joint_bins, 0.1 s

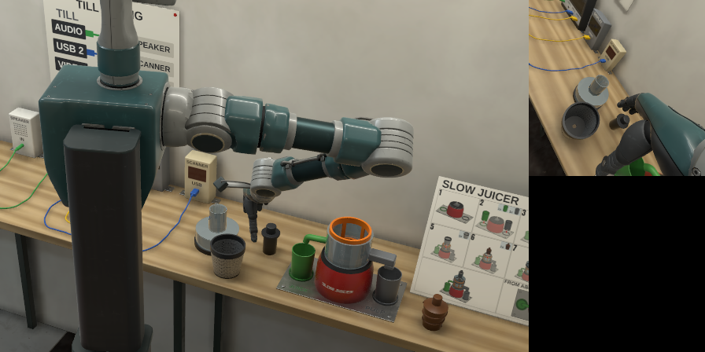R joints 27 85 -79 133 2 -43 79, 332 -248 921, 1 0 -100, 98 18 1, 96, tips 15 -14 123, 21 107 124, 4 108 125, -13 108 121, -28 105 101. Torso joints 836. Base. Camera -1188 -296 1989, 85 1 -52, 5 -100 6

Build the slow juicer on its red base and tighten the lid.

127 116 127 124 126 125 121 255 128 128 128 128 128 128 128 128 128 128 128 128 128 128 128 128 128 128 128
